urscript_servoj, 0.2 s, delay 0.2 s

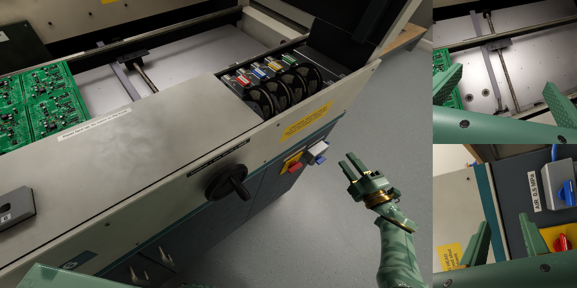R joints 27 10 28 47 -93 70 -49, 602 -337 698, 89 45 0, 0 0 -100, 40. L joints -27 130 59 96 -116 94 29, 588 340 1184, 57 17 -81, 28 -96 0, 110. Torso joints 254. Camera 174 14 1278, 58 11 -81, 19 -98 0
servoj([0.4784, 0.1660, 0.4869, 0.8126, -1.6191, 1.2246, -0.8545]) # right
rq_move(162) # right
servoj([-0.4642, 2.2637, 1.0330, 1.6825, -2.0298, 1.6333, 0.5058]) # left
rq_move(0) # left
set_torso([0.254])

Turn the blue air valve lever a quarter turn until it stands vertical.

servoj([0.4262, 0.2061, 0.3619, 0.9247, -1.4483, 1.1410, -0.8098]) # right
servoj([-0.3361, 2.2859, 1.0503, 1.6332, -2.0031, 1.7376, 0.4095]) # left
set_torso([0.212])
